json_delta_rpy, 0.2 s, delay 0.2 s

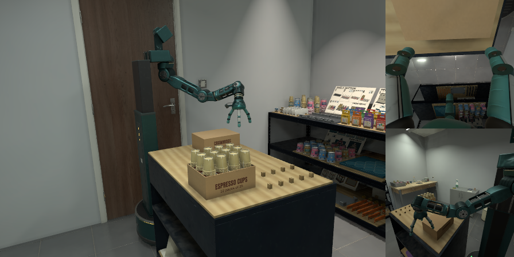R 397 -493 160, 0 0 -100, 54 84 0, 148, tips 0 -84 152, 73 42 153, -73 42 153. Base. Camera -604 -2019 534, 39 90 -22, 91 -41 -5

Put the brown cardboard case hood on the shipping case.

{"arm": {"position": {"x": -0.5, "y": -0.8, "z": -2.6}}}
